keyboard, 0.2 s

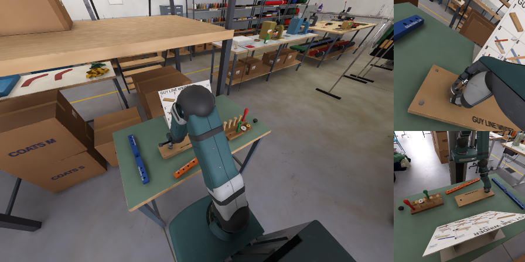R -182 707 532, -16 99 -6, -31 0 95, 13, tips 11 26 125, 18 65 125, 7 44 70. Base. Head -25 47. Camera 753, 0 73 69, 100 0 0

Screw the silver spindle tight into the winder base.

> x1 thumb -3 -16 3 index -3 15 3
